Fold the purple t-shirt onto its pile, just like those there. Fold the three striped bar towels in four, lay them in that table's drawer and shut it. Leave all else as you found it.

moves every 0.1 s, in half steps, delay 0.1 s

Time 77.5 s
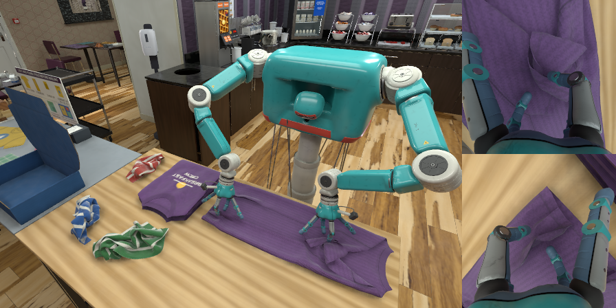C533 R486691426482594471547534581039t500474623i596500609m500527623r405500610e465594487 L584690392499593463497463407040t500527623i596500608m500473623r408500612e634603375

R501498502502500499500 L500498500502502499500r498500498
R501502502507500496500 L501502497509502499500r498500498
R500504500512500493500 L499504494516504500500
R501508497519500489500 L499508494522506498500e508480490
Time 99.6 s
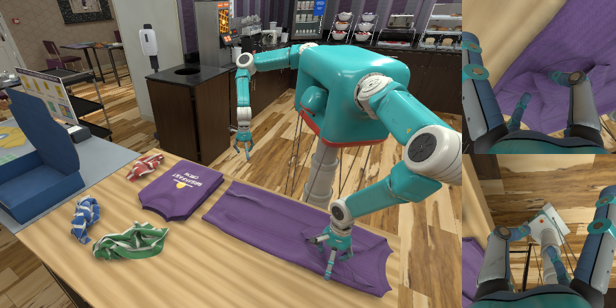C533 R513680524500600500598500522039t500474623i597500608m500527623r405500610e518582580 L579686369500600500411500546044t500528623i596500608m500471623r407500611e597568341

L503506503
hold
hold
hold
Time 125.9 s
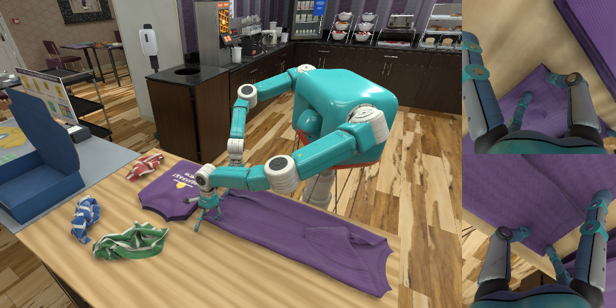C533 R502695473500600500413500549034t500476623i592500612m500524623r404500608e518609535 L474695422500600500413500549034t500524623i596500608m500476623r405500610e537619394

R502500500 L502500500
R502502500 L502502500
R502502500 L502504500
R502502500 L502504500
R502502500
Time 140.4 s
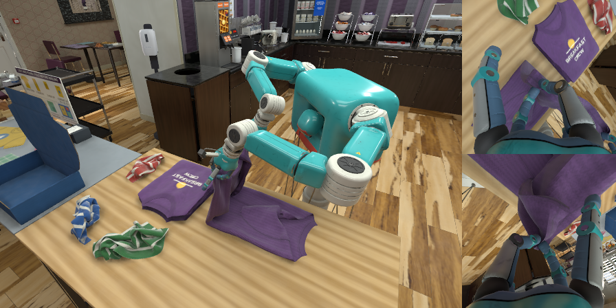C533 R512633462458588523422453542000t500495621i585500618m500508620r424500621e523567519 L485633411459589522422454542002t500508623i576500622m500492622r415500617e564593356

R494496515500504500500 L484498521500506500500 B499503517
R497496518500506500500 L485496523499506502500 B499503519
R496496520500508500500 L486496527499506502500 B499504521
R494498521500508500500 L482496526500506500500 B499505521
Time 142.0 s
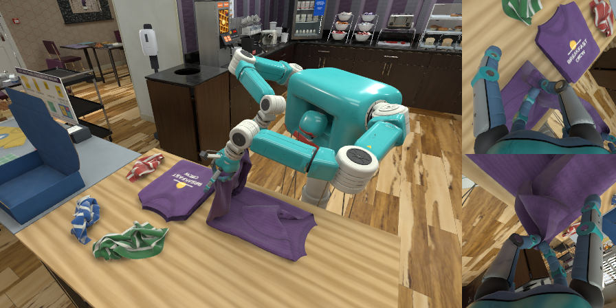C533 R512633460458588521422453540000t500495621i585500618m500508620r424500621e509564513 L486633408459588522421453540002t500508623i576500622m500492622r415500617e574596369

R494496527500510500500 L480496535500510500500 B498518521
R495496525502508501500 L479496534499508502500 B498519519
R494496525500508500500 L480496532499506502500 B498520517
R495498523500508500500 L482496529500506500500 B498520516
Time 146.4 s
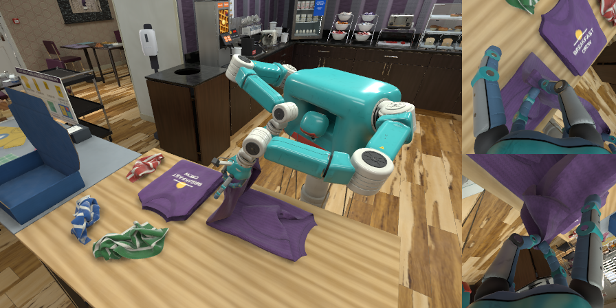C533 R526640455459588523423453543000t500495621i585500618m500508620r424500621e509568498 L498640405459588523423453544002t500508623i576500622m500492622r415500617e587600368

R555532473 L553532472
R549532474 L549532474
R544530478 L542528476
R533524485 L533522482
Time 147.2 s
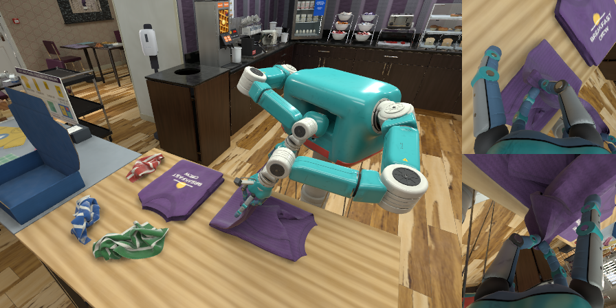C533 R540650447459588523423453544000t500495621i585500618m500508620r424500621e519576487 L511650397459588523423453544002t500508623i576500622m500492622r415500617e601604360

hold
hold
hold
L500496503
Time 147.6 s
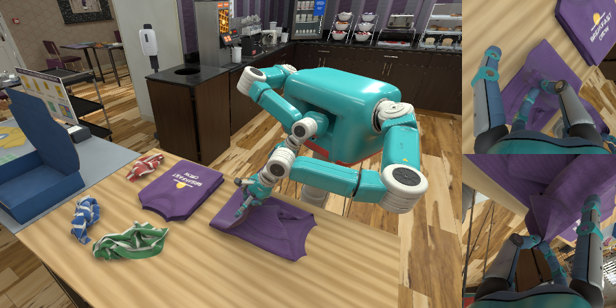C533 R540650447459589523423453544000t500495621i585500618m500508620r424500621e519576487 L511650397459588523423453544002t500508623i576500622m500492622r415500617e601604360

hold
hold
R503498500
hold
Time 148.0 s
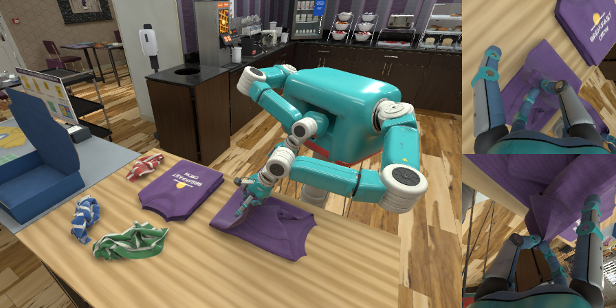C533 R540650447459589523423453544000t500495621i585500618m500508620r424500621e519576487 L511650397459588523423453544002t500508623i576500622m500492622r415500617e601604360

hold
R500496503
L499496502 B500500502
R500498503500502500500 L498496503 B500500504
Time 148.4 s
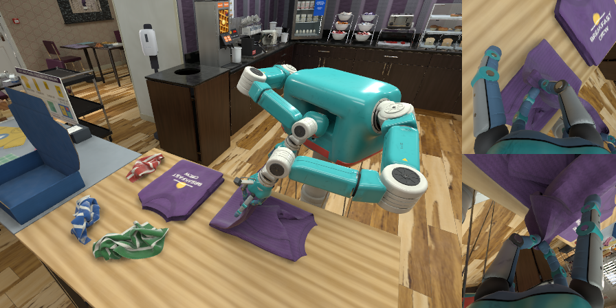C533 R540650447459589523423453544000t500495621i585500618m500508620r424500621e519576487 L511650397459588523423453544002t500508623i576500622m500492622r415500617e600604360

R500498503 L498496506502502501500 B500500507
R501498506 L498498506 B500500509
R501496506502502501500 L498496506500502500500 B500500511
R498496506 L494496508 B500501513
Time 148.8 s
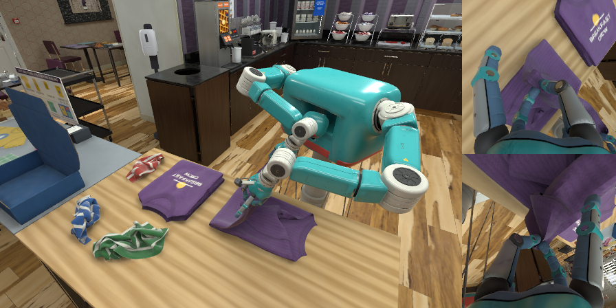C533 R540650447459589523423453543000t500495621i585500618m500508620r424500621e518576486 L512650397459588523423453543002t500508623i576500622m500492622r415500617e602605360

R497498508500504500500 L490496510500504500500 B500501515
R494498511 L487498513 B500502516
R494498511500504500500 L485498519500504500500 B500503517
R493496512500506500500 L483498520499506502500 B500503518
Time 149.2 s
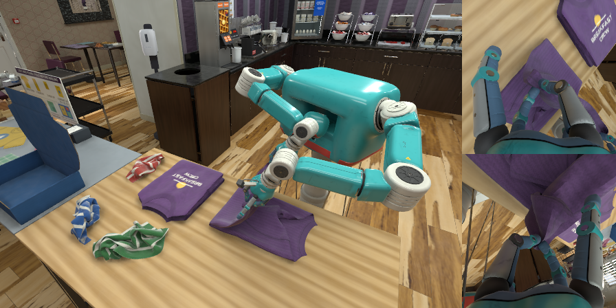C533 R540650446459588522422453541000t500495621i585500618m500508620r424500621e517576483 L513650395459588522422453541002t500508623i576500622m500492622r415500617e604605363

R493496515500508500500 L480496520499508502500 B500504519
R491498516500508500500 L479496521500508500500 B500505520
R491498516500508500500 L479496524500508500500 B499506520
R489498517500508500500 L477498525500508500500 B499507521
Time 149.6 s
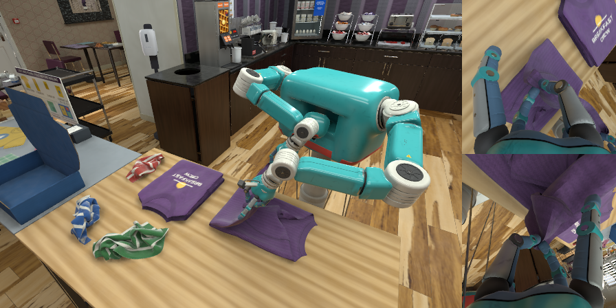C533 R540650446459589522422453541000t500495621i585500618m500508620r424500621e514575480 L513650395459588522422453542002t500508623i576500622m500492622r415500617e606605366

R491496519500508500500 L475496526500508500500 B499508523
R490498516500508500500 L475496526500508500500 B498509522
R487498518501510501500 L471498528500508500500 B498510522
R490498521501510501500 L474496530500508500500 B498511525
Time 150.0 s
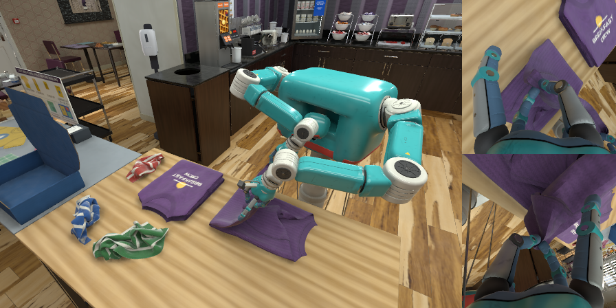C533 R540650445459588522422453541000t500495621i585500618m500508620r424500621e511575476 L513650394459588522422453541002t500508623i576500622m500492622r415500617e607605370

R491496519499508501500 L476496527500508500500 B497512522
R487498519498510501500 L471498528498510501500 B496513522
R488496520500510500500 L471496530498510501500 B496514525
R491496518500508500500 L476496527500508500500 B497515525
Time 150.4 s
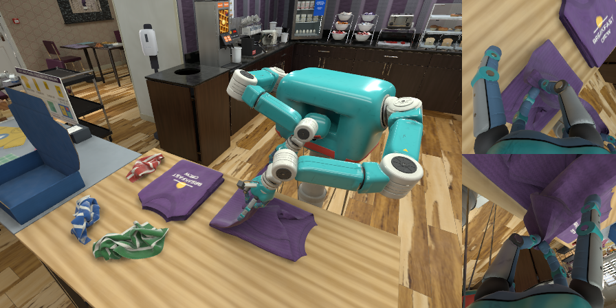C533 R540650445458588522422453541000t500495621i585500618m500508620r424500621e508575472 L513650394458588521422453541002t500508623i576500622m500492622r415500617e608605375

R491498517500508500500 L477496526500508500500 B497516524
R489498518500510500500 L473498528500510500500 B496517521
R488498521500510500500 L469498532500510500500 B496518521
R491496521500508500500 L475496530500508500500 B496519523
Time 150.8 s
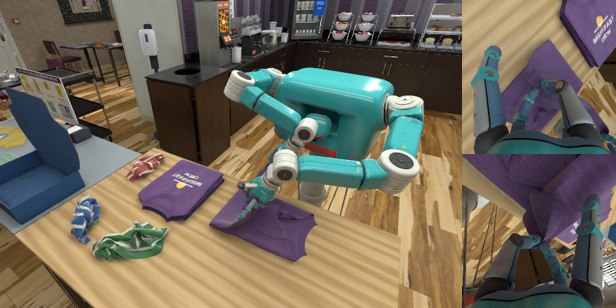C533 R540650445458588522422453541000t500495621i585500618m500508620r424500621e506574468 L513650394459588522422453541002t500508623i576500622m500492622r415500617e608605380

R492496517500508500500 L480496523500508500500 B496520520
R489498517500508500500 L477498523500508500500 B496521519
R492498517500508500500 L477496524498506501500 B497522519
R493498516500508500500 L480496524499506503500 B497523516
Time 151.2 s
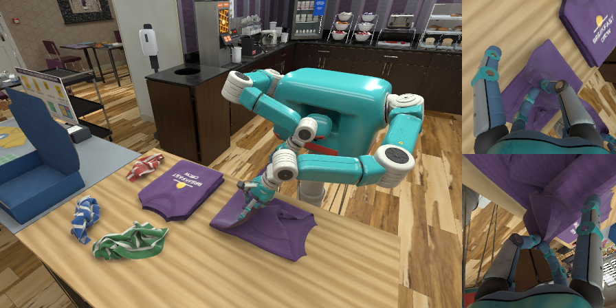C533 R540650445459588521422453541000t500495621i585500618m500508620r424500621e504574464 L513650394459588522422453541002t500508623i576500622m500492622r415500617e608605385

R492498514500508500500 L480496521501506502500 B497524512
R490498515500506500500 L479496524500508500500 B497525512
R494496513500506500500 L486496520 B497525512
R497496511 L490498515500504500500 B497526510
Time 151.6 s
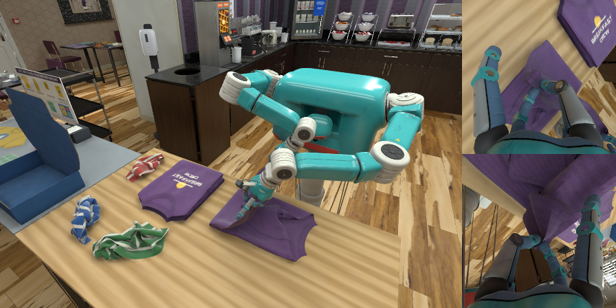C533 R540650446459589522422454543000t500495621i585500618m500508620r424500621e502574463 L512650395459588522422453542002t500508623i576500622m500492622r415500617e607604388

R499496510501504502500 L491496512500504500500 B498526509
R498498508 L492496511500504500500 B498526507
R497498506500502500500 L493496508 B498527502
R497496506500504500500 L492496511500502500500
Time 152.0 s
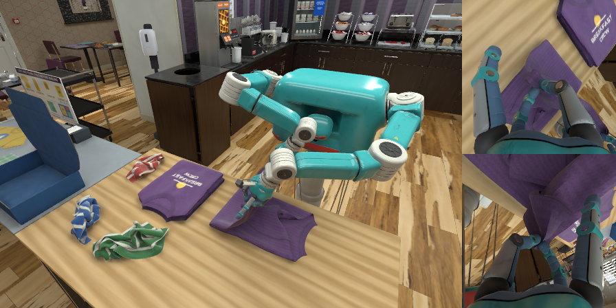C533 R540650446459588523423453542000t500495621i585500618m500508620r424500621e501574461 L512649396459588523423453543002t500508623i576500622m500492622r415500617e606604390

R498496505 L494498510500502500500
R499498503 L497498506500502500500
hold
hold
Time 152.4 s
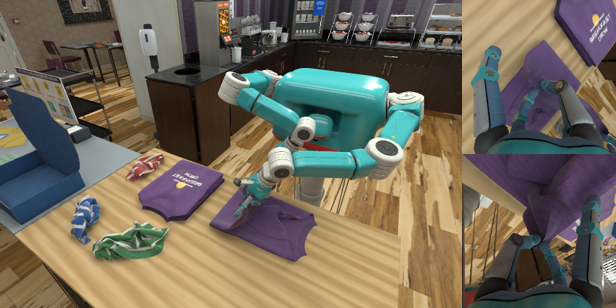C533 R540650447459588523423453543000t500495621i585500618m500508620r424500621e501574462 L511649397459588523423453544002t500508623i576500622m500492622r415500617e605604392

hold
B500500500
hold
hold
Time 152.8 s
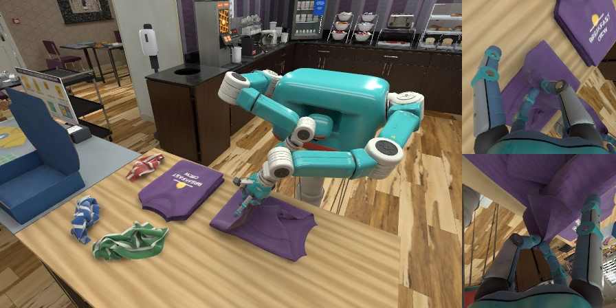C533 R539650446459588523423453543000t500495621i585500618m500508620r424500621e501574461 L511650396459588523423453544002t500508623i576500622m500492622r415500617e605604391

hold
hold
hold
hold
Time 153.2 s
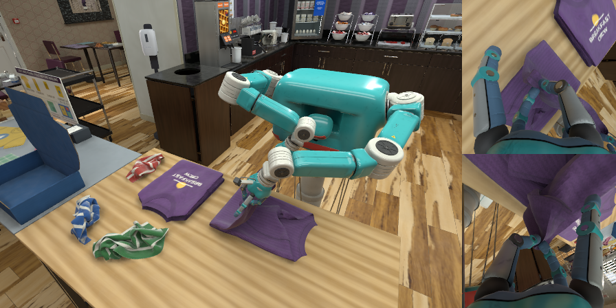C533 R539650447459588523423453543000t500495621i585500618m500508620r424500621e501574462 L511649397459588523423453544002t500508623i576500622m500492622r415500617e605604392

hold
hold
hold
hold
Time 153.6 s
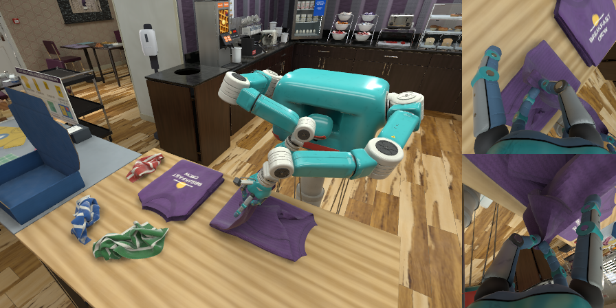C533 R540650447459588523423453543000t500495621i585500618m500508620r424500621e501574462 L511649397459588523423453544002t500508623i576500622m500492622r415500617e605604392

R510506497499500498500 L510506497
R520516492498500496500 L520516492
R529526487498500496500 L528526485
R535532484497500495500 L532530483
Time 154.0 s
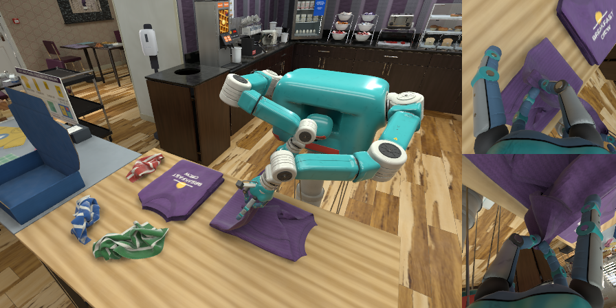C533 R543653445461589523422455544000t500495621i585500618m500508620r424500621e504576460 L514653395459588523423453544002t500508623i576500622m500492622r415500617e608606389

R535534484495500494500 L534534482
R534534482495500494500 L534534482
R535534484496502493500 L534536482
R532536483496502493500 L534538482
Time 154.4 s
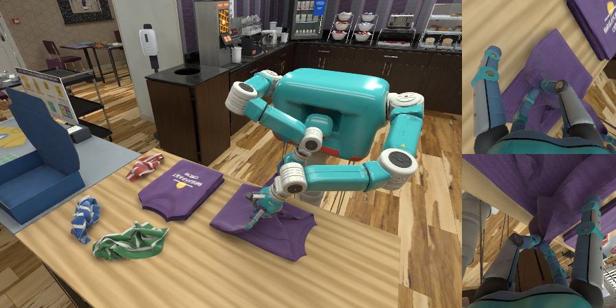C533 R550662441465592520421460545000t500495621i585500618m500508620r424500621e509583456 L522661391459588523423453544002t500508623i576500622m500492622r415500617e615611386

R530538484497500495500 L532538483
R530538484497500495500 L532536483
R532538483495500494500 L530538484501500502500
R531538486495500494500 L529538482502500504500
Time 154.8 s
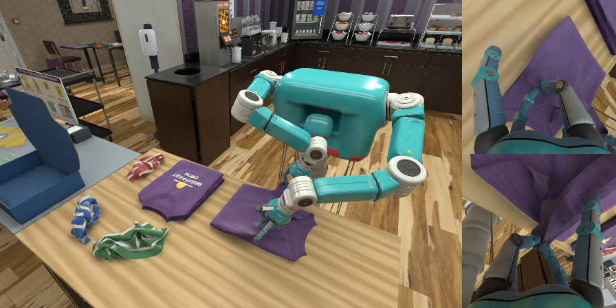C533 R557670437469593518419464547000t500495621i585500618m500508620r424500621e514590454 L528670387459588523424452544002t500508623i576500622m500492622r415500617e622616384

R528540485497500495500 L530540484
R528540485497500495500 L528540485502500504500
R527542486495500496500 L527542486502500504500
R526542489495500496500 L525542487502500504500
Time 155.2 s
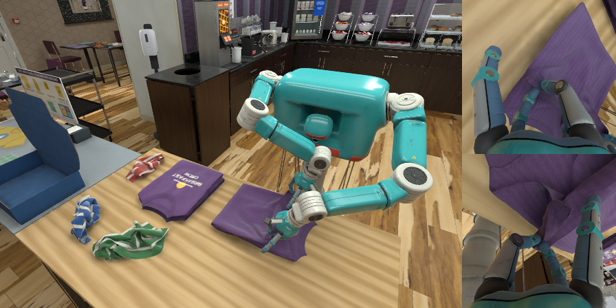C533 R563680433473595516418469548000t500495621i585500618m500508620r424500621e519597452 L534680383457587525425450543002t500508623i576500622m500493622r415500617e627622384

R521540489497500495500 L523540488502500504500
R518536491 L519534490502500504500
R513528495498500496500 L514526493
R510518497 L510520497501500502500
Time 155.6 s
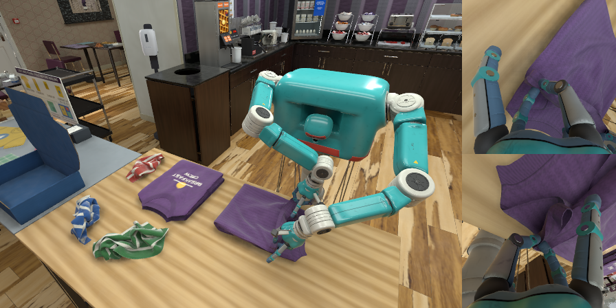C533 R567688431476596515417472548000t500495621i585500618m500508620r424500621e523603452 L538688381455585526426448542002t500508623i576500622m500493622r415500617e631627385

R506508499 L504508500
hold
hold
L501498502
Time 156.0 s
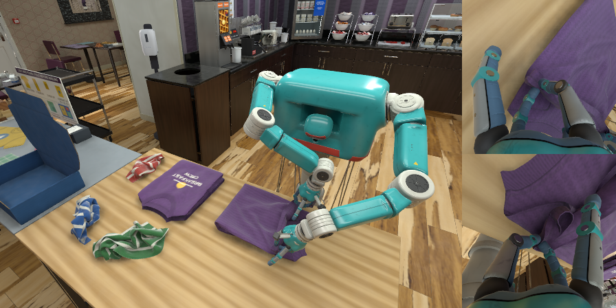C533 R568690431476596514417472548000t500495621i585500618m500508620r424500621e524604452 L539690381454585527426447542002t500508623i576500622m500493622r415500617e631628385

hold
hold
hold
hold
